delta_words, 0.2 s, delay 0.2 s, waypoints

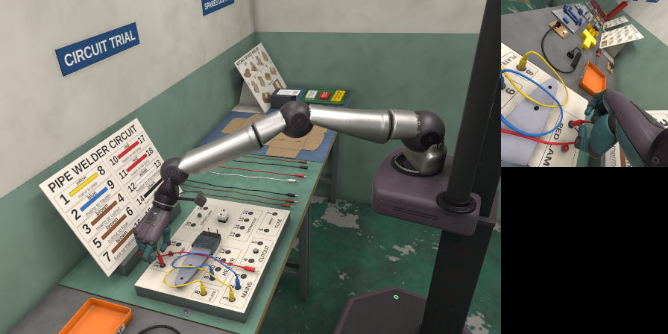R -300 736 821, -11 99 5, -47 0 -88, 11, tips 17 28 107, 17 65 108, 6 44 74, -10 40 66, -22 39 60. Base. Camera 1591, -3 50 87, 100 7 0

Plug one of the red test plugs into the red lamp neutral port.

R down 2 away 2 tipleft 1 close 9t500505500i501491500m500500500r500500500l500500500 B500500500
